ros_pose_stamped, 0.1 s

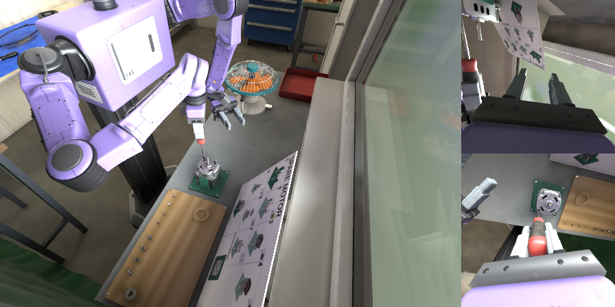R 383 -70 225, 0 1 -100, 49 -87 0, 30. L 444 68 174, 80 -60 -6, 60 80 -1, 46. Base. Camera 721 -513 755, -29 58 -76, 89 46 1
right_pose: {position: {x: 0.3833, y: -0.0702, z: 0.2254}, orientation: {x: -0.968, y: -0.252, z: -0.001, w: 0.002}}
right_gripper: {position: 0.0301}
left_pose: {position: {x: 0.4443, y: 0.0676, z: 0.1742}, orientation: {x: 0.227, y: 0.692, z: -0.218, w: 0.650}}
left_gripper: {position: 0.0462}
base: {forward: 0.0000, left: 0.0000, turn_left: 0.000}

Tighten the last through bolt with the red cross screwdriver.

right_pose: {position: {x: 0.3834, y: -0.0692, z: 0.2253}, orientation: {x: -0.998, y: 0.060, z: 0.003, w: -0.002}}
right_gripper: {position: 0.0004}
left_pose: {position: {x: 0.4448, y: 0.0678, z: 0.1744}, orientation: {x: 0.226, y: 0.692, z: -0.218, w: 0.650}}
base: {forward: 0.0001, left: 0.0000, turn_left: 0.000}
